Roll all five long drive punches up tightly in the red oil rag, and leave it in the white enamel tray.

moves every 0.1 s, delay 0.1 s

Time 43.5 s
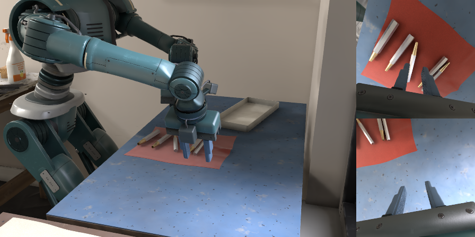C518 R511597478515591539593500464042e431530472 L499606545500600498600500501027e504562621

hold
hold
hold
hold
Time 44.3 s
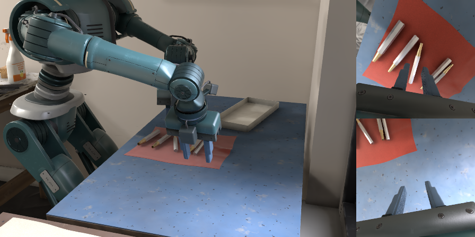C518 R511597478515591539593500464042e431529472 L497606545500600500600500502027e504562620

L500500500
hold
L500505499
L499514497
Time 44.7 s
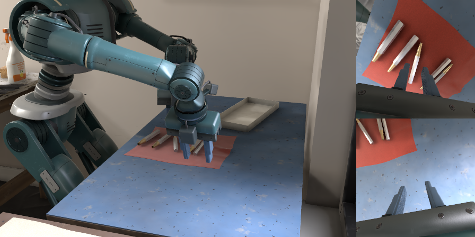C518 R511597478515591539593500464042e431529472 L498606545500600500600500502027e504562620

L499520496
L499521498
L500515500
L500507500
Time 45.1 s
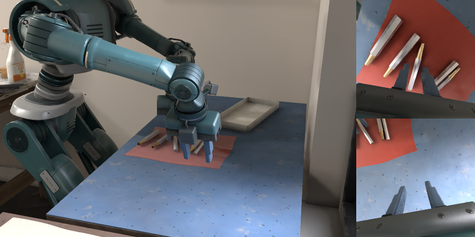C518 R511597478515591539593500464042e431529472 L497614544500600500600500502027e502565619

hold
hold
L500500500500500500473
hold
hold
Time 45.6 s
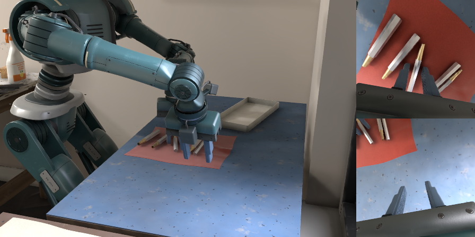C518 R511597478515591539593500464042e431529472 L497615544500600500600500502023e502565620

hold
hold
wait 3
L501495500500502500500
L504490499500506499500
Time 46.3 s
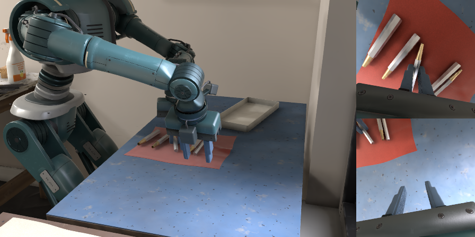C518 R511597478515591539593500464042e431529472 L497615544500600500600500502012e502565620

L509491497500514499500
L514497496500521500500
L515501495499523500500
L512503496499520500500
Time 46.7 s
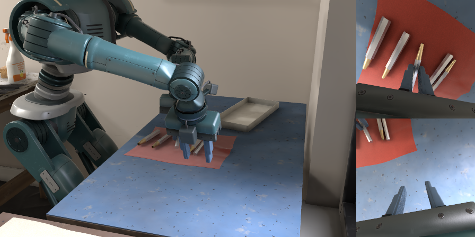C518 R511597478515591539593500464042e431529472 L501612543500600500599500484012e503562618

L507506498499512499500
L503508499500505499500
L501506500
hold
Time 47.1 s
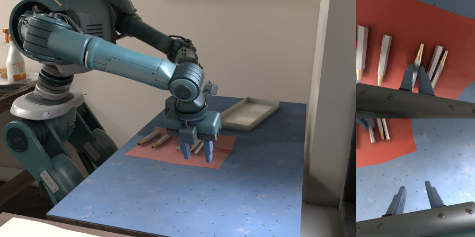C518 R511597478515591539593500464042e431529472 L504614542500600500593500464012e502562618

hold
L500501500500500500510
L500501500500500500507
hold
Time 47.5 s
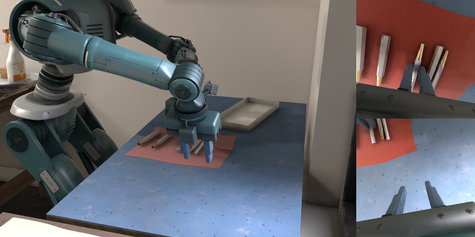C518 R511597478515591539593500464042e431529472 L504615542500600500593500464019e502562618

hold
L500496500
L500490500
L501485499500500500540
L503485499500500500540
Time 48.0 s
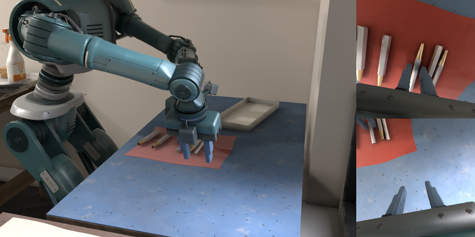C518 R511597478515591539593500464042e431529472 L504613542500600500593500464019e503561618

L506489498500500500540
L509494497500500500540
L511496495500500500540
L511497495
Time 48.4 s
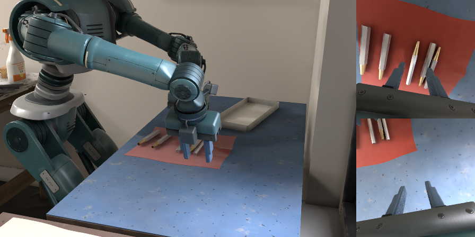C518 R511597478515591539593500464042e431529472 L507608541500600500593500464052e503559617

L508498497
L504499499
hold
hold
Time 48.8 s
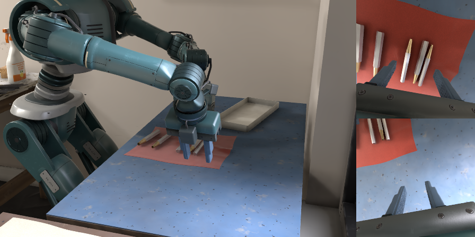C518 R511597478515591539593500464042e431529472 L510607540500600500593500464083e503557615

L500507500
L500515500
L500518500
L500515500500500500488
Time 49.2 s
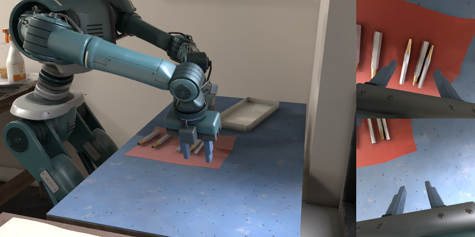C518 R511597478515591539593500464042e431529472 L510610540500600500593500464083e502558615

L501510499
L502504499500500500478
hold
L502499499500500500485
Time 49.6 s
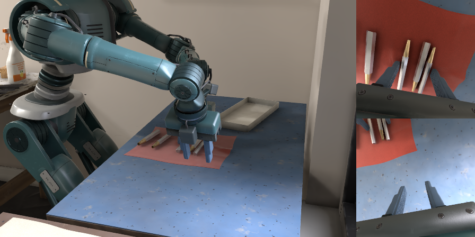C518 R511597478515591539593500464042e431529472 L511615540500600500593500464065e501560615

L502500499
L502500499500500500486
L502500499
L502500499
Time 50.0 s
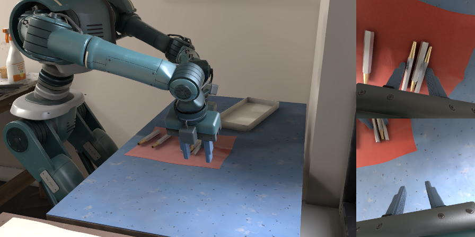C518 R511597478515591539593500464042e431529472 L511615539500600500593500464041e501560614

L502500500
L501500501500500500509
L500499501
L499497499
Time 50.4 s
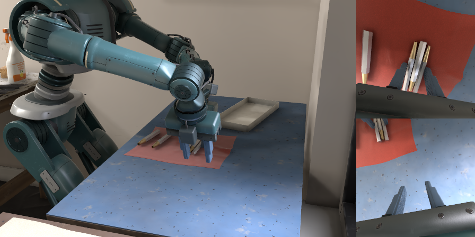C518 R511597478515591539593500464042e431529472 L512615539500600500593500464043e501560614

L500488499
R501500502 L502479500499500500494e507487503
R507502512502500499500 L509477504495500501500e512490512
R515506525504500498500 L518483508490500504500
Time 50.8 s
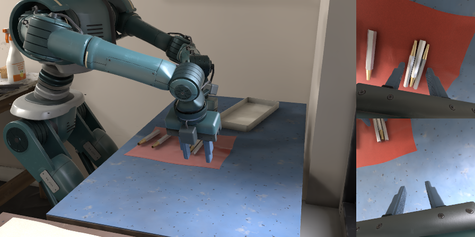C518 R511597478515591539593500464042e431529472 L512610539500600500593500464047e502557614

R521510537506500498500 L532490513483500507500
R525511544507500498500 L544495518477499509500
R526511546507500497500 L551497521474499510500
R525510544507500497500 L549498520474500509500
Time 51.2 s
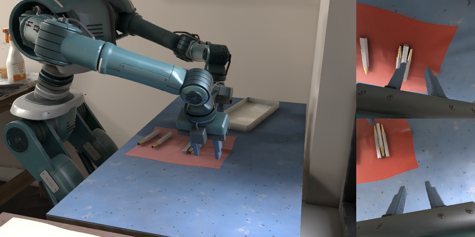C518 R519600492517587546593500464042e437532475 L524605544491597477593500464042e509560629

R520509536506500497500 L541498517479500507500
R515507526504500498500 L531499513484499505500
R508503513 L516499506491499503500
R503501504501500499500
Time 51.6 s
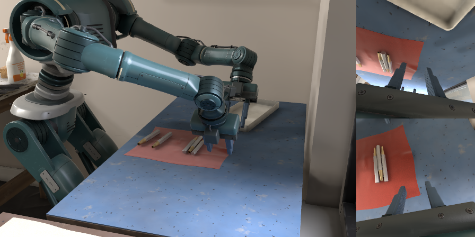C518 R527604508520583553593500465042e444536478 L541604551480583448593500464042e510565642

R500500500
hold
hold
hold
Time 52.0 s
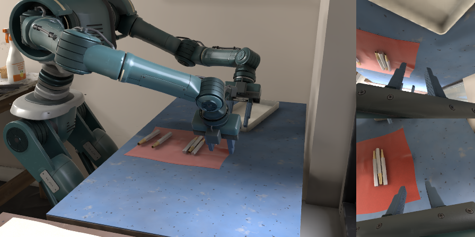C518 R528604509521582554593500465042e445537479 L542604552480582446594500465042e509566643

R500510499 L498509500
R501519499 L496519501
R501521500 L497522501
R501517500 L499518501
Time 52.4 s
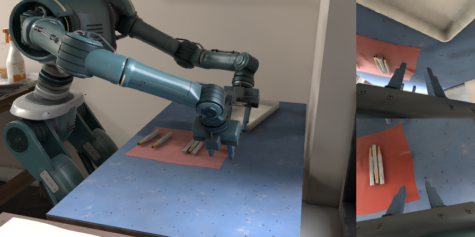C518 R528609509520582554593500464042e445539479 L541609552480582446593500464042e509568643

R500514500 L499514500
R499513500 L499513501
R496508502 L496508502
R492506503500500501460 L493503503500500500460
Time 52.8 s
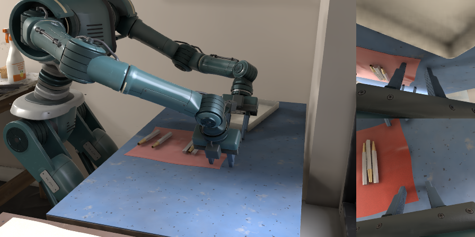C518 R528614509521582554593499464042e447542480 L541614552480582446593500465042e507570643

R490506504500500501460 L491503503501500500460
R489506504499500501463 L491503504
R490506504499500500500 L491503504e501502509
R491506503 L492503504
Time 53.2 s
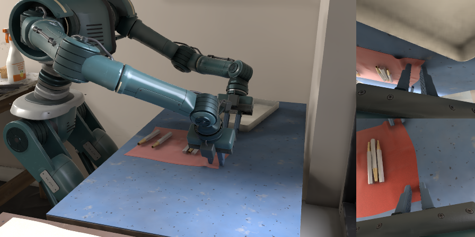C518 R525614510521582554593500464014e444542479 L537614553480582446594500465016e507572646

R494506502
hold
hold
R493494502 L495493502
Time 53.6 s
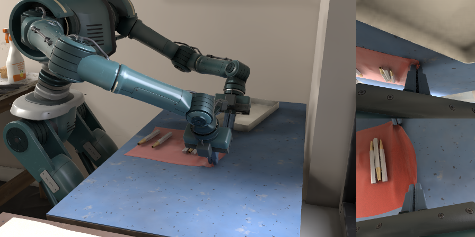C518 R523614511521582554593499464002e442541477 L536614554480582446594499465002e507572648

R488483504 L490483504
R482475507e483480490 L485477505
R476478510e477483489 L482479507
R472486512e474488489 L478485509500501501500
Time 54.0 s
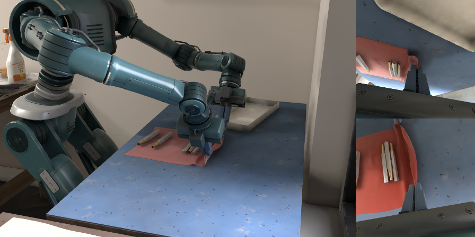C518 R517607513521582553593500464002e437537475 L531608556480582446594500465002e507572652

R469493513 L474491510
R470499513 L474498509
R472506512 L476505508
R479511509 L481509507
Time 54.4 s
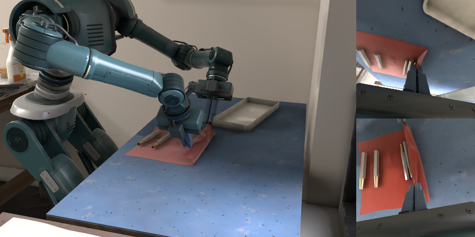C518 R505605518521582553593499464002e426533470 L521605560480582447593500464002e506573659

R483514507 L485512506
R488516505 L489514503
R491517504501500500516 L492514502500500500516
R496511502 L496509502
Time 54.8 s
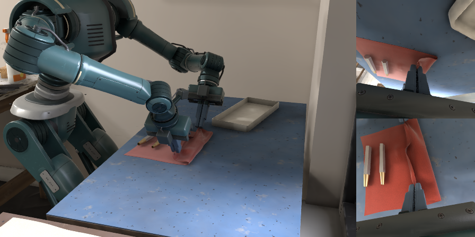C518 R498611521521582553593500464002e422535469 L515610562479582447593500464003e504576662

R499504500500500500500
hold
R499500500 L499499500500500500540
R494496503 L494495502500500500540
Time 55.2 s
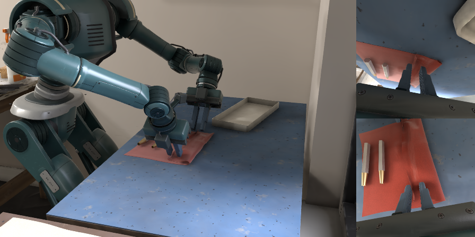C518 R498613521521582554593500464018e422536469 L514612562480582447593500464022e503577663

R487489504500500500524 L487490503501500500540
R481480499 L482483499505500498540
R474476492 L477479493510501496500
R463480484 L467486485517501494500
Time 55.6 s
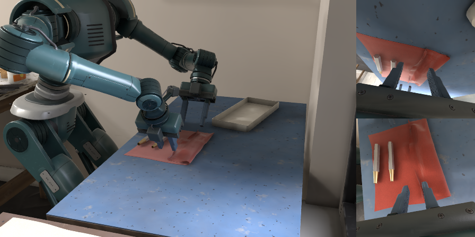C518 R492607521521582553593500464033e416534468 L509607562481585450593500464058e504576663

R452488479 L457496482524500492500
R446492476 L452501480526500491500
R448493477 L455502481525500491500
R456494481 L462501484521501492500
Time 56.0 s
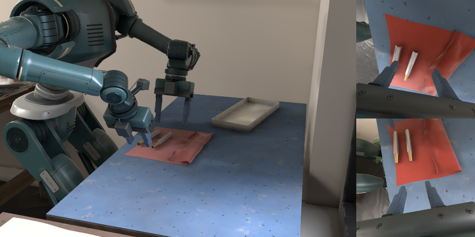C518 R472602512521582553593500464042e393534468 L491605555493598481593500464076e507569642

R468496487 L474500489516500494500
R483498493e481504508 L486501494509500497500
R495500498e493504503
hold
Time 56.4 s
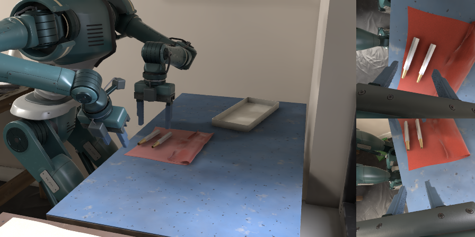C518 R460600507521582553593499464042e376536473 L482605550501600500593500465076e503564622

hold
R500500500 L501511500
L502522499
L502525499e498507504
